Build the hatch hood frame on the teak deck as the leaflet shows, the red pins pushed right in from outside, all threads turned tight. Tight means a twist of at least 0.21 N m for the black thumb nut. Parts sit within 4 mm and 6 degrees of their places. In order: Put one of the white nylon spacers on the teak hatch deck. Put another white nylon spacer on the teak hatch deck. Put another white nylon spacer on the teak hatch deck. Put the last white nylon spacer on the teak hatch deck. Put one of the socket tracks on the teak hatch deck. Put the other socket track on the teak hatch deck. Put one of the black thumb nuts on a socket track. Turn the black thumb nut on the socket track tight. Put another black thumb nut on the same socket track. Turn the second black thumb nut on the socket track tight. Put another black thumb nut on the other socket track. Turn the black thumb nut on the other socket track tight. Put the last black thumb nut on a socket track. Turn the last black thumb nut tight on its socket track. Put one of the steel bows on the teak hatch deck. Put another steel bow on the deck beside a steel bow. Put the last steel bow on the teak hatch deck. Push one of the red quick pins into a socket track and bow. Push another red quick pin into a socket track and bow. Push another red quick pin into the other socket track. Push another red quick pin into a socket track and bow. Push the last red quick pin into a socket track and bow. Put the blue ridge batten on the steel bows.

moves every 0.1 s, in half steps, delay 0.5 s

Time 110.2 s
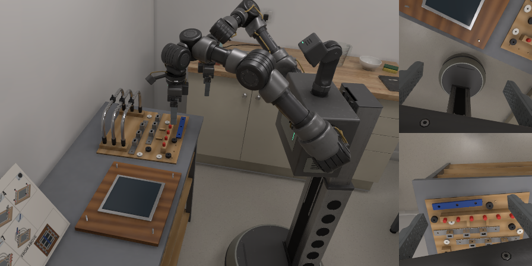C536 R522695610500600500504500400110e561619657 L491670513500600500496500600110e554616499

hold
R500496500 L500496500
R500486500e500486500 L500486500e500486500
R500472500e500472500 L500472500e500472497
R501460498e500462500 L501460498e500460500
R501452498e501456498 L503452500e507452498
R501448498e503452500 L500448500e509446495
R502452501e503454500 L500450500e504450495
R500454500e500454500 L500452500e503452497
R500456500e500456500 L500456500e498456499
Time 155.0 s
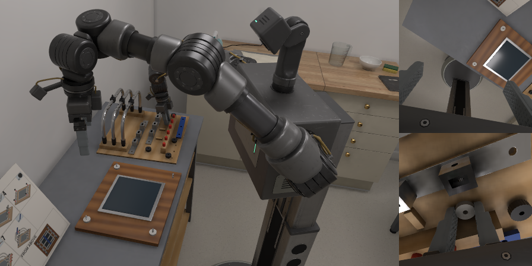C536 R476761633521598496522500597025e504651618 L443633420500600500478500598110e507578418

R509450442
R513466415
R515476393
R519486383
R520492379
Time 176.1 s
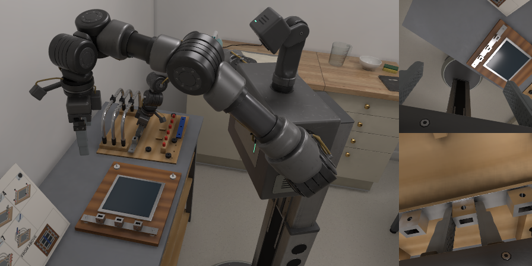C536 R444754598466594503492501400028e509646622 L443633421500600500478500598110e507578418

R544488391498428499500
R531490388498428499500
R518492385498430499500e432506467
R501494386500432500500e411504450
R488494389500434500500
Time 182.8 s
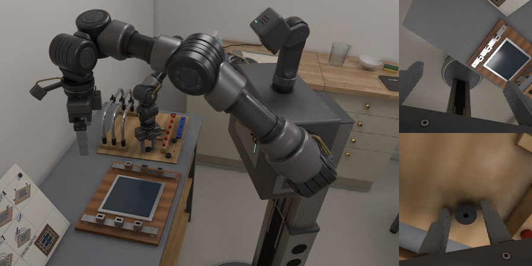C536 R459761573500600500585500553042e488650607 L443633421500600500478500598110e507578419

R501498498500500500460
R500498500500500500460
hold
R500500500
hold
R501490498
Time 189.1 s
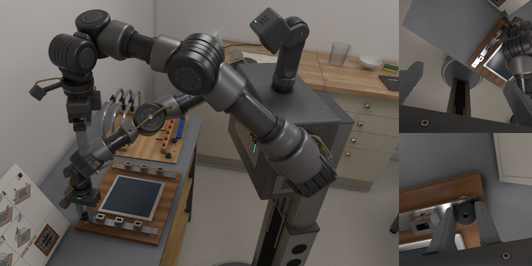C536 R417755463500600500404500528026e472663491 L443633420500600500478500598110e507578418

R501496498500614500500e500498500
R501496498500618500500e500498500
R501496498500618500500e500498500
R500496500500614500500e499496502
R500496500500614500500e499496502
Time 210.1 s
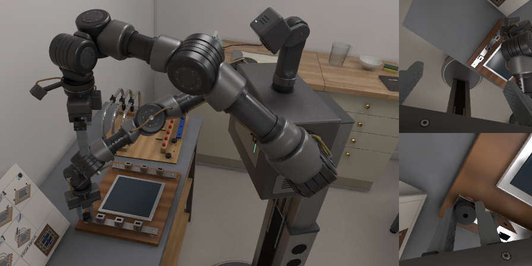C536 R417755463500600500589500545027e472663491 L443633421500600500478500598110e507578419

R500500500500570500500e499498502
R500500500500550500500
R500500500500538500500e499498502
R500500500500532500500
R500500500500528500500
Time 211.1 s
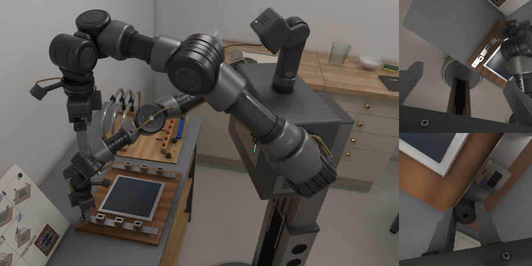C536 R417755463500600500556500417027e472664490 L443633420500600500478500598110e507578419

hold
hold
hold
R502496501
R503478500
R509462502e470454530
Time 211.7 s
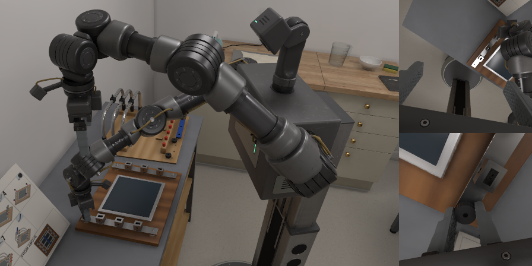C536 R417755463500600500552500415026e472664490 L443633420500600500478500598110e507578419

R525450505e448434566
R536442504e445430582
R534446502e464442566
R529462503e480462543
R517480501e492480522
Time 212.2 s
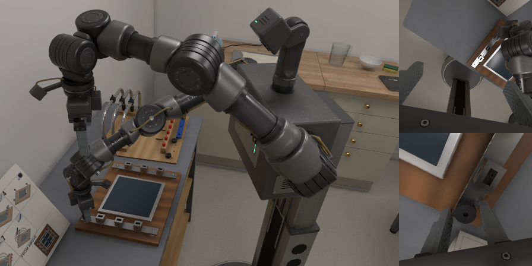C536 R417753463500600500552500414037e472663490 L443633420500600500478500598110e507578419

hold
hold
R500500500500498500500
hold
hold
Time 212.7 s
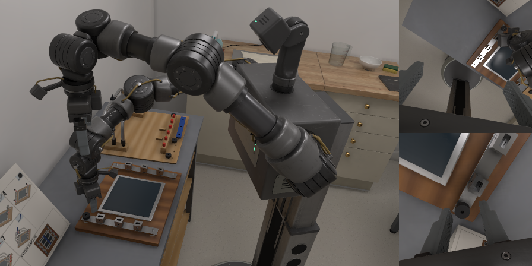C536 R425741464500600500552500414037e461647507 L443633421500600500478500598110e507578419

R500498500
R500490500e500490500 L501490498e499486494
R500474500e500474500 L500474500e499470494
R500460500e500460500 L500458500e501458498
R502452501e499456502 L502452501e503454503
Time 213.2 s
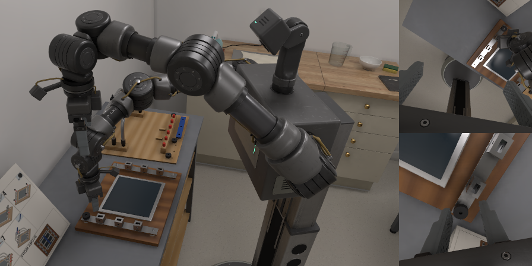C536 R425740464500600500553500415037e461647507 L443633421500600500478500598110e507579419

R502450501e499454502 L502450501e504452501
R500458500e500458500 L500458500e498458499
R500474500e501470498 L500472500e495470496
hold
L498500499
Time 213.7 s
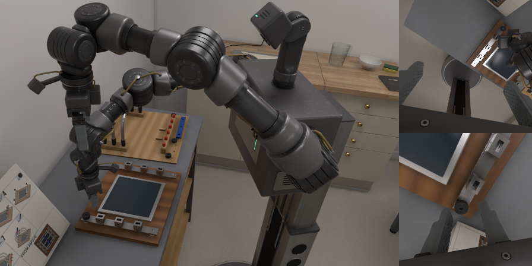C536 R425735464500600500553500415037e461641507 L443628420500600500478500598110e507573419

hold
hold
hold
R510500516500490500505
R520502535500476500500
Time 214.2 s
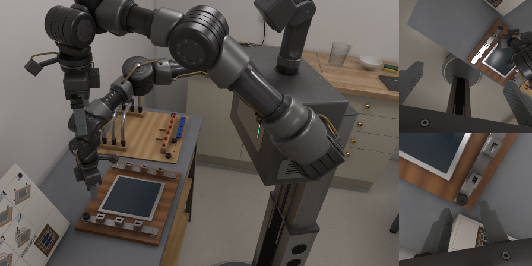C536 R425726464500600500553500415037e461633507 L443619421500600500478500598110e507564419

R532504558500462500500
R543508574498450499500
R551510592498438499500
R558512602500432500500e489476605
R563514606500430500500
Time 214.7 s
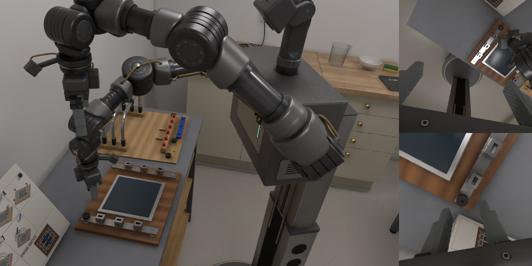C536 R426726465500600500555500416037e460632509 L443619420500600500478500598110e507564419

R564516605501428498500
R563516606501428498500
R561518605501428498500e517504602
R561520605501428498500e522514602
R561522605500428497500e533526608
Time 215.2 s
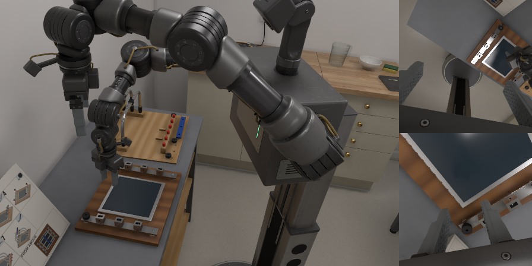C536 R439729489499600500591501458042e456627541 L443619421500600500478500598110e507564419

R560522607500428500500e542528610
R560524607500428500500e552532610
R560524604500430500500e560530604
R560526604500430500500e566522602
R559530601500430500500e576526599
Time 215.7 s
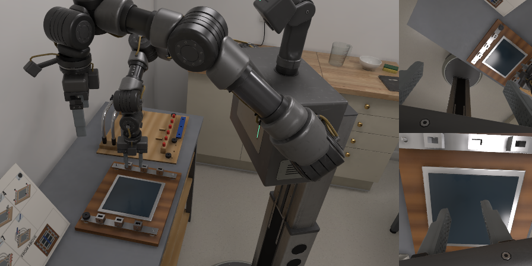C536 R455734514500600500599500517042e460627563 L443619420500600500478500598110e507564419

R556534598501430498500e578524591
R549538588501440498500e569518570
R538540567500454500500e559520551
R522538542500470500500e540522530
R512532520502484501500e518518512
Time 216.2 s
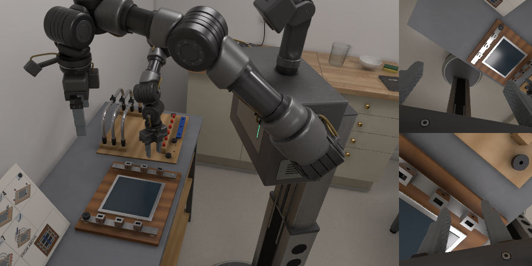C536 R472741545500600500563500578042e479636597 L443619420500600500478500598110e507564419

R505518507e508510506
R502504501500498500500
hold
R500500500
R501502498
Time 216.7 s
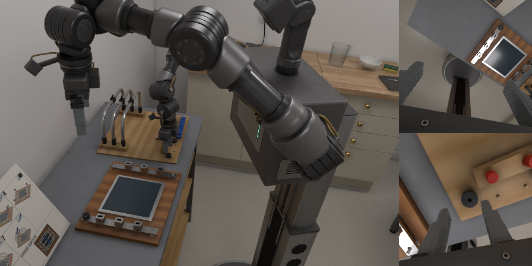C536 R483750563501600500525500597042e491640609 L443619421500600500478500598110e507564419

R501510498
R500520500
R500526500
R498526499
R500526500
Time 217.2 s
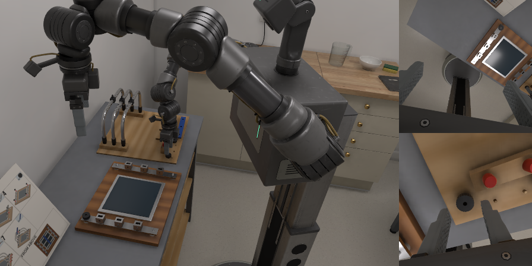C536 R483753564500600500522500597042e492642609 L443619420500600500478500598110e507564419

R501522498
R501512498499500502500
R500504500
hold
hold
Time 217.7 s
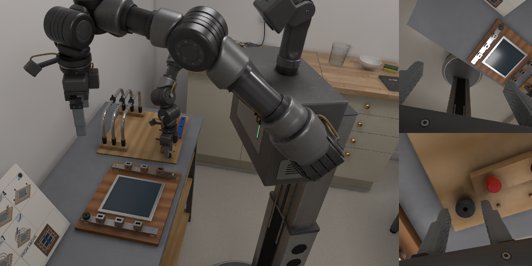C536 R483758564501600501522499597042e491646607 L443619420500600500478500598110e507564419

R500498500500500500460
R500498500500500500460
R501500498500500500460
R501500498500500500473
R501496498
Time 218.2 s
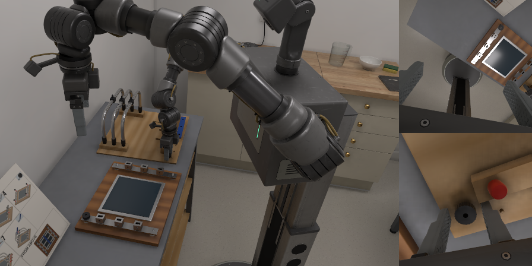C536 R483761563500600500522500597042e491647607 L443619420500600500478500598110e507564419

R500480500
R499460494500496500500
R499448476500480500500
R500446453500462500500
R499456426501442498500e443488450
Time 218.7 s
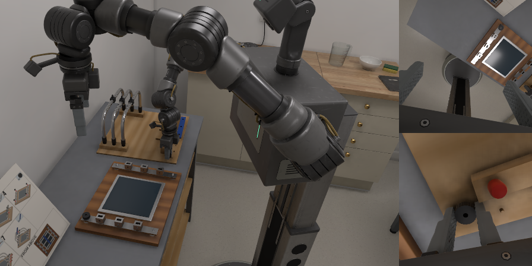C536 R483761563500600500522500597027e491647607 L443619420500600500478500598110e507564419

R495466402501424498500e422494422
R496478392501414498500e418504404
R497486388500412500500e423508395
R497490388500410500500e428506383
R498490389500410500500
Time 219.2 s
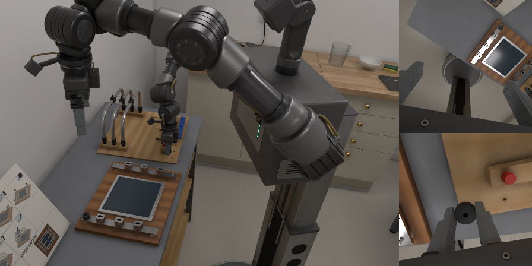C536 R483749557500600499502501600027e490642607 L443619421500600500478500598110e507564419

R498490389500410500500
R498492389500410500500
R497494388500412500500
R496496385498410499500
R497496388499410502500e484490381
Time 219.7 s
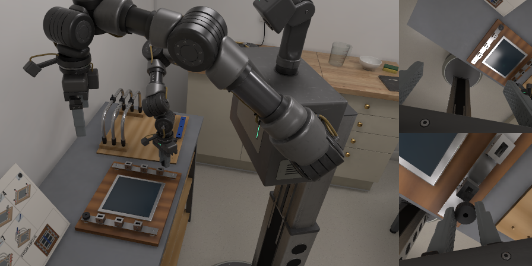C536 R481744525500600500424500564027e466643575 L443619420500600500478500598110e507564419

R497496391499410502500
R497498391500410500500
R498500389498410499500
R497504391500412500500
R496508392499412502500
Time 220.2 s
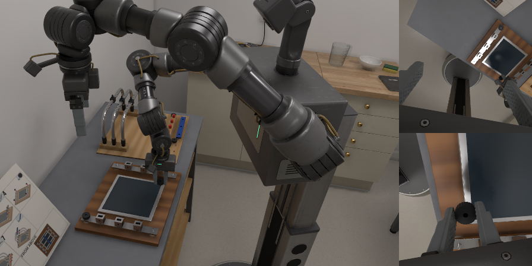C536 R480743494500600500401500485027e458643542 L443619420500600500478500598110e507564419

R497514407499424502500
R498522421497436500500
R500528450500458500500
R499528476500478500500
R499516492500490500500
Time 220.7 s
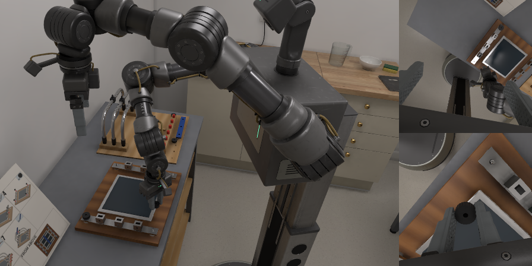C536 R479744465500600500444500417027e461641512 L443619420500600500478500598110e507564419

hold
hold
hold
R500500500
R502504501
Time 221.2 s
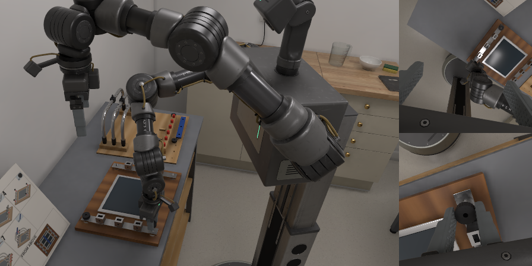C536 R479750453500600500476500403027e466644500 L443619420500600500478500598110e507564419

R503508503
R503510503
R502510501
R501510498
R501510498
R500512500
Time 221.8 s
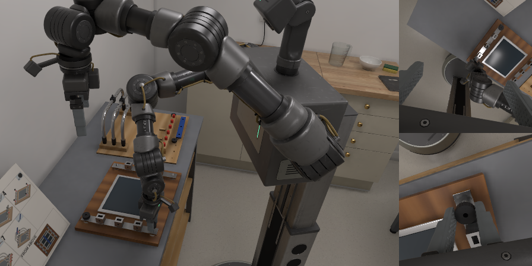C536 R479750453500600500476500403027e466644500 L443619420500600500478500598110e507564419

R500510500
hold
R500500500
hold
hold
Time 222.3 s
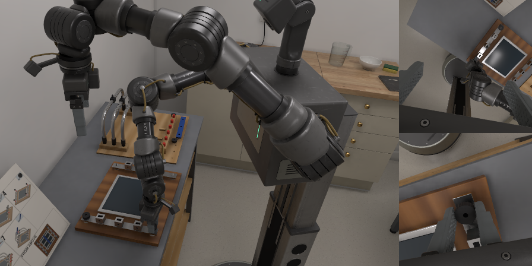C536 R479753453500600500476500403027e466646499 L443619420500600500478500598110e507564419

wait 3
R502500501499548502500
R502500501499596502500
R502500501498618499500
R502500501498620499500
R502500501499618502500
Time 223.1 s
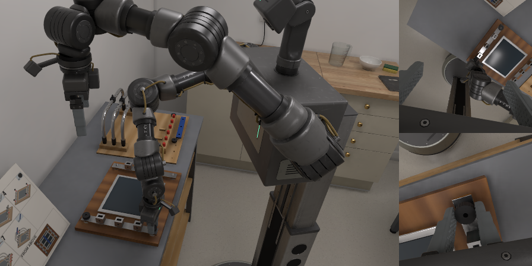C536 R479754453500600500476500403027e466647499 L443619420500600500478500598110e507564419

R502500501499618502500
R502500501500616500500
R502500501500618500500e507526511
R502502501500620500500e503512505
R502502501500618500500e500498497
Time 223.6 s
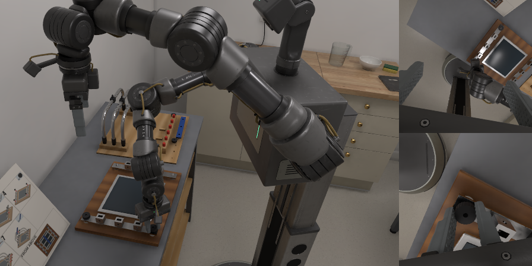C536 R479754453500600500405500468027e467655505 L443619420500600500478500598110e507564419

R503502503500618500500e500502500
R503502503500618500500e500502500
R503502503500618500500e500496497
R503502503500618500500e501502498
R503502503500618500500e501502498
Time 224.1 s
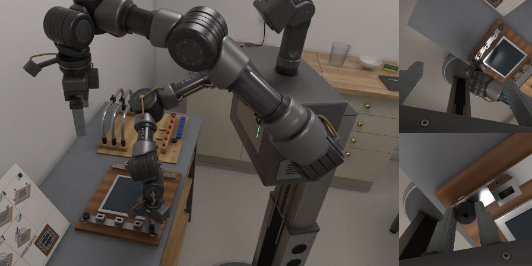C536 R479754453499600500428499569027e468660506 L443619420500600500478500598110e507564419

R504502501501618498500e502504501
R504502501501620498500e502502501
R503502500500618500500e500498500
R503502500500618500500e500502503
R503502500498616499500e500502503
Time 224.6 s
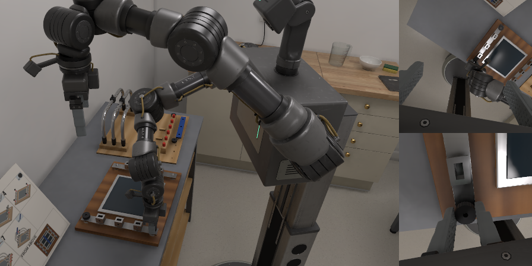C536 R479754453499600500517500599027e468660506 L443619420500600500478500598110e507564419

R503502500498618499500e499502504
R503502500500618500500e502506501
R503502500500618500500e500504503
R503502500500616500500e502506504
R503502500500618500500
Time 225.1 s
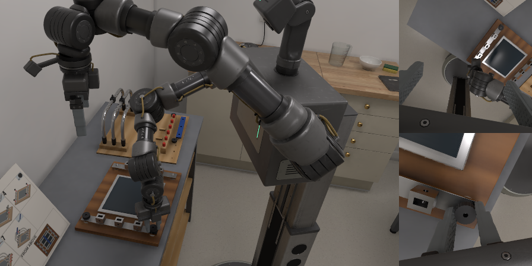C536 R479754453500600501595500530027e468660506 L443619420500600500478500598110e507565419

R503502500500610500500
R502502501498568499500
R502502501498526499500
hold
R502502501500500500500
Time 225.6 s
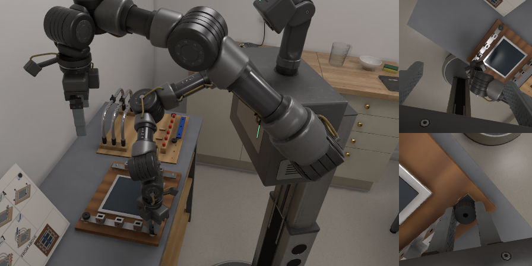C536 R479754453500600500562500422027e469662508 L443619420500600500478500598110e507564419

hold
R500500500500500500500
hold
hold
hold
R500500500500500500510
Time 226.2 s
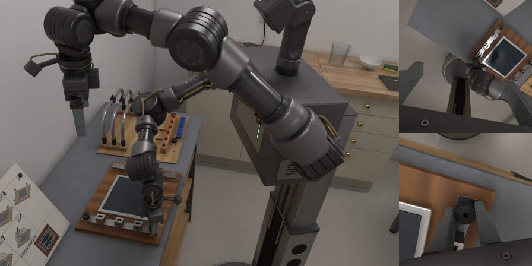C536 R479754453500600500535499406027e470665509 L443619420500600500478500598110e507564419

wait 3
R500500500500496500500
R500500500500460500500
R502500501500416500500
R502500501500390500500
R500500500500384500500e490466487
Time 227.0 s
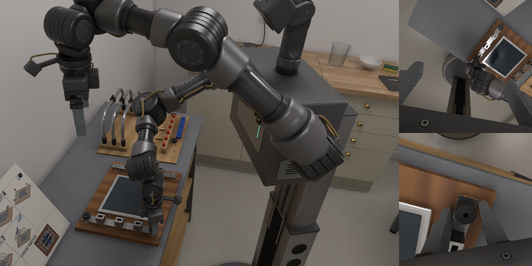C536 R479754453500600500535499406037e470665509 L443619420500600500478500598110e507564419

R500500500500384500500
R502500501500384500500
R502500501500384500500e494466482
R500498500500384500500
R500498500500384500500
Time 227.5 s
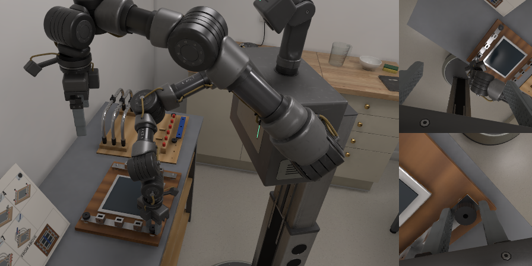C536 R479755453501600500583499445037e469662508 L443619420500600500478500598110e507564419

R500500500500386500500e499466476
R500500500500384500500e500474482
R500498500500384500500e500486490
R500500500500386500500e500498500
R500500500500384500500e500504503
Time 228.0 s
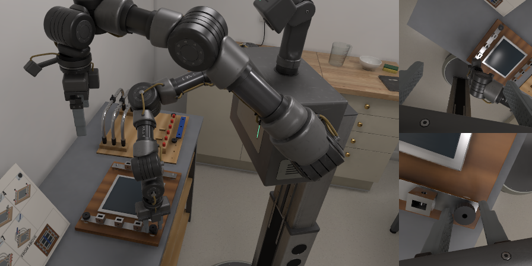C536 R479754453500600500583499556037e467652502 L443619420500600500478500598110e507564419

R500500500500382500500e500500500
R500498500500384500500e500496497
R500500500500384500500e500502500
R500500500500384500500e500502500
R500500500500384500500e499498502
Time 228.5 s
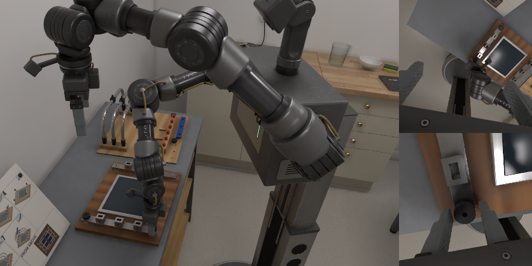C536 R479755453500600501490499600037e467648500 L443619420500600500478500598110e507564419

R500500500500384500500e499502504
R500500500500384500500e499502504
R500500500500388500500e499496502
R500500500500424500500
R501498498500468500500
